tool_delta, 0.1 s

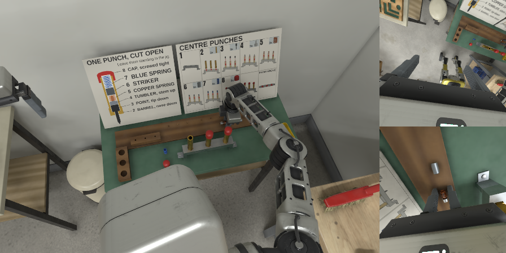R 154 1000 544, -4 100 0, 14 0 -99, 24. L -367 484 270, 0 100 0, 95 0 31, 110. Base. Camera 1024, 0 89 46, 100 0 0

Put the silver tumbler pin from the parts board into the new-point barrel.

R500500501500500500485 L500500500 B500500500
